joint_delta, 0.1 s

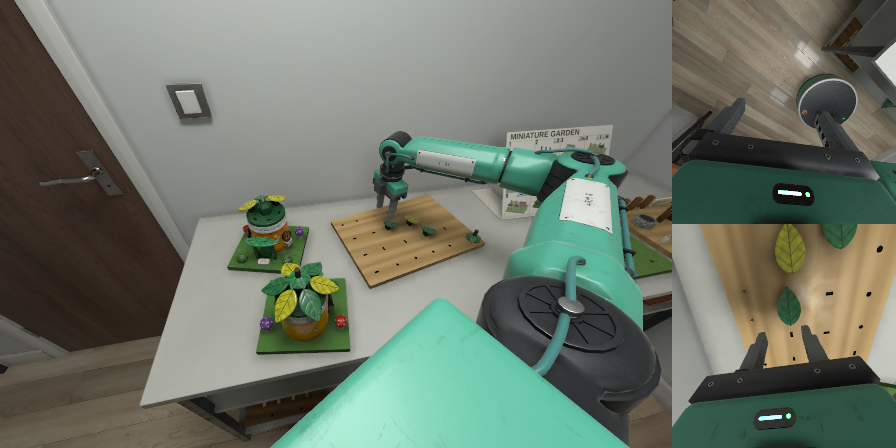R joints 79 81 -85 98 -93 84 -61, 510 -558 96, 0 0 -100, -98 21 0, 51. L joints 31 114 -18 121 115 -92 21, 359 502 314, 0 0 -100, 0 -100 0, 110. Torso joints 597. Base. Head -38 42. Camera 118 -52 595, 58 -46 -67, -61 -79 0

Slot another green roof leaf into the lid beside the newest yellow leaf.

R479526493493500472493500 L498499501500499500500500 B500500500
